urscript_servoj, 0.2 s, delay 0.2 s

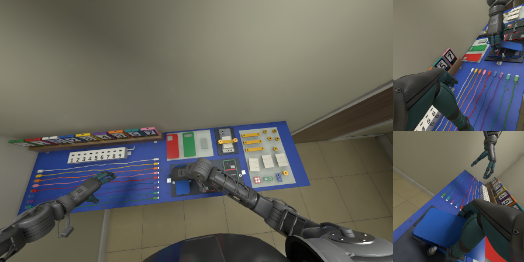R joints -4 15 -49 112 29 -67 -39, 255 72 61, 1 2 -100, 6 100 2, 62, tips 15 0 125, 24 78 125, 6 76 125, -10 41 61. L joints 30 114 -87 130 -7 4 69, 252 414 156, 0 0 -100, -82 57 0, 96, tips 15 12 123, 21 -106 124, 4 -106 125, -13 -107 122. Torso joints 538. Base. Head -9 69. Camera 215 -8 818, 36 -5 -93, -15 -99 0
servoj([-0.0670, 0.2635, -0.8544, 1.9613, 0.5138, -1.1699, -0.6758]) # right
rq_move(89) # right
set_thumb([0.015, 0.000, 0.125]) # right
set_index([0.024, 0.078, 0.125]) # right
set_middle([0.006, 0.076, 0.125]) # right
set_ring([-0.010, 0.041, 0.061]) # right
servoj([0.5192, 1.9839, -1.5181, 2.2744, -0.1161, 0.0615, 1.2102]) # left
rq_move(0) # left
set_thumb([0.015, 0.012, 0.123]) # left
set_index([0.021, -0.106, 0.124]) # left
set_middle([0.004, -0.106, 0.125]) # left
set_ring([-0.013, -0.107, 0.122]) # left
set_torso([0.538])
set_base([0.000, 0.000, 0.0000])
set_head([-0.1509, 1.1990])

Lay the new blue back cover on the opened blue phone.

servoj([-0.0494, 0.2107, -0.7999, 1.9093, 0.5833, -1.2523, -0.6264]) # right
rq_move(128) # right
set_thumb([0.016, 0.004, 0.126]) # right
set_index([0.023, 0.076, 0.125]) # right
set_ring([-0.010, 0.041, 0.062]) # right
servoj([0.5173, 1.9854, -1.5153, 2.2752, -0.1157, 0.0621, 1.2112]) # left
set_head([-0.1528, 1.1991])
